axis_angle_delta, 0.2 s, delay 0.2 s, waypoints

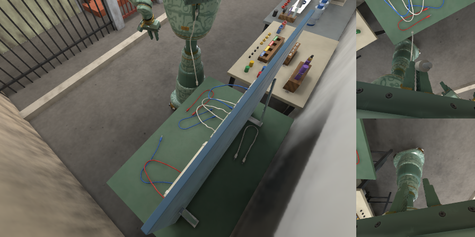R 342 -140 1196, -17 1 -99, -1 -100 0, 30. L 402 154 1399, -2 -3 -100, 52 -85 1, 5. Base. Camera 1220 410 1859, -46 -23 -86, -36 93 -6

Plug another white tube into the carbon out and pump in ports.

right position: -0.1 0.0 0.0; rotation: 0.32 -0.93 0.16 0.7
left position: -0.1 -0.1 0.0; rotation: 0.11 0.42 0.90 0.3; gripper: 0.0
base: 3.8 -4.3 4.7
